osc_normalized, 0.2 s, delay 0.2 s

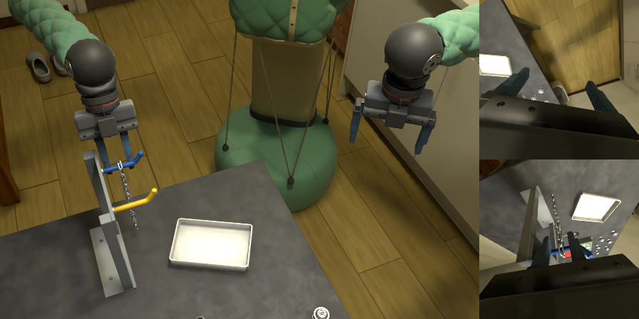R 926 -172 215, 34 24 -91, -53 85 3, 32. L 802 327 285, 0 0 -100, 0 100 0, 110. Camera 1521 227 996, -64 -16 -75, -25 97 0

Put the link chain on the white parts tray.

[0.002, 0.001, -0.003, 0.011, 0.005, 0.014, 0.99, -0.002, 0.002, 0.001, 0.000, 0.000, 0.000, -1.00]
